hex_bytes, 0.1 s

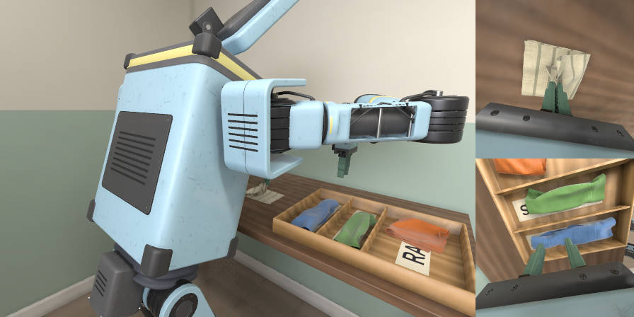R 382 225 794, -1 100 0, -65 -1 -76, 40. L 139 336 1002, -16 98 13, -76 -21 62, 3. Base. Camera 1246, 0 22 97, 100 -2 0

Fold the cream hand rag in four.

800800800800800800A3E80677E82F7B27F57EFFE2800800800
